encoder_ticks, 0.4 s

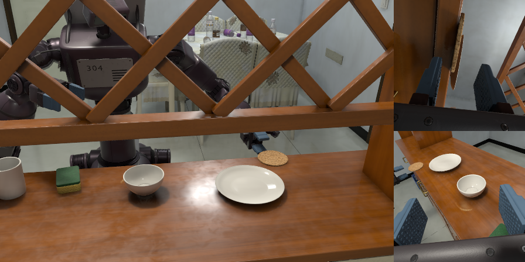R joints 44 27 -1 143 -122 70 0, 542 -82 236, 52 84 -16, 85 -52 3, 94. L joints -16 36 25 122 3 -6 -48, 484 535 11, 99 12 -5, 5 0 100, 44. Torso joints 151. Camera 1603 134 629, -89 13 -44, 14 99 1
2552,2355,2037,3675,659,2844,2046,94,1863,2462,2328,3430,2082,1979,1504,44,151

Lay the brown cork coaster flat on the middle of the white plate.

2552,2355,2037,3675,659,2844,2046,94,1899,2478,2317,3409,2082,1962,1506,44,151
